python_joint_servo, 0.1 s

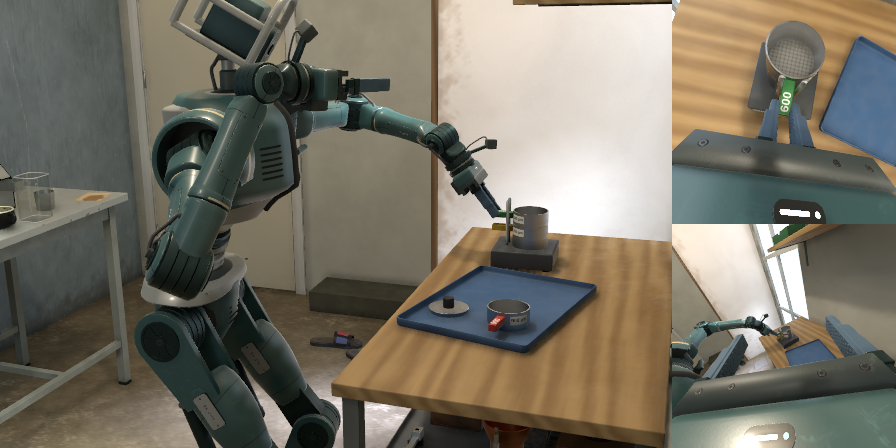R joints 30 65 26 135 -67 59 7, 335 -204 480, 56 82 -7, 82 -57 -4, 110. L joints 82 73 -91 108 -117 52 38, 537 351 121, 60 -6 -80, -11 -99 -2, 15. Torso joints 387. Base. Camera 643 -1630 626, -23 94 -26, 97 23 -3
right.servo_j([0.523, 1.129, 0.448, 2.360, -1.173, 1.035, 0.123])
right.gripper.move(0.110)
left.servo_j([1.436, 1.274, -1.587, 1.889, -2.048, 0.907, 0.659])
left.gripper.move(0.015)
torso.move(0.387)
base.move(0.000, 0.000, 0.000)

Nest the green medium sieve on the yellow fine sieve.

left.servo_j([1.431, 1.274, -1.588, 1.889, -2.055, 0.900, 0.663])
left.gripper.move(0.000)
